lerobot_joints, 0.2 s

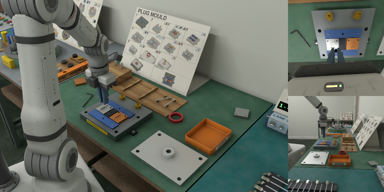R joints -43 6 130 0 44 -153, 329 250 88, 1 0 -100, 28 -96 0, 9. Torso joints 365. Camera -23 -626 729, 43 71 -56, 84 -54 -4
{"j1.pos": -43.0, "j2.pos": 5.9, "j3.pos": 129.5, "j4.pos": -0.4, "j5.pos": 44.2, "j6.pos": -153.2, "grip.pos": 8, "t1.pos": 364.7}

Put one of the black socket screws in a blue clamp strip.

{"j1.pos": -42.0, "j2.pos": 2.9, "j3.pos": 135.9, "j4.pos": -0.3, "j5.pos": 41.2, "j6.pos": -165.2, "grip.pos": 0, "t1.pos": 364.7}
